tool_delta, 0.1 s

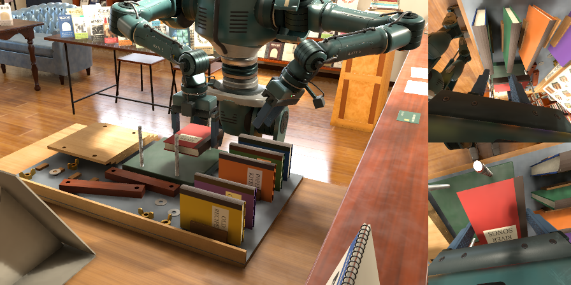R -44 490 1103, 1 100 0, 90 -1 -44, 105. L 136 426 1067, -46 88 14, -63 -21 -75, 44. Base. Camera 603, 1 42 91, 100 -2 0

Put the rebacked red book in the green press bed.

R501499526500500500490 L521474504508511476500 B500500500
